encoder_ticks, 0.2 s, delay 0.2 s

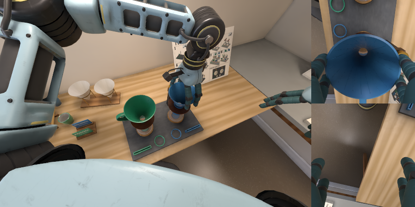R joints 93 90 -74 121 100 -106 -18, 362 -379 1021, 0 0 -100, 63 78 0, 112, tips 19 -66 131, 19 66 132, -19 66 132, -19 -66 131. L joints 119 9 -105 94 -61 79 112, 400 -40 1008, 0 -1 -100, 83 55 0, 104, tips 19 60 132, 19 -61 132, -19 -61 132, -19 60 132. Torso joints 655. Base. Head 12 57. Camera 121 12 1341, 53 11 -84, 20 -98 0
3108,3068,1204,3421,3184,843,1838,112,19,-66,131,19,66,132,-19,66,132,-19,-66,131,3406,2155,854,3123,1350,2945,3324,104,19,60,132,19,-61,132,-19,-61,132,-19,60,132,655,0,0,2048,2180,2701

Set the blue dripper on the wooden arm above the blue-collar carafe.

3108,3068,1204,3420,3184,843,1838,111,19,-66,131,19,65,132,-19,65,132,-19,-66,131,3408,2154,856,3121,1352,2948,3324,109,19,62,132,19,-62,132,-19,-63,132,-19,62,132,655,0,0,2048,2180,2701
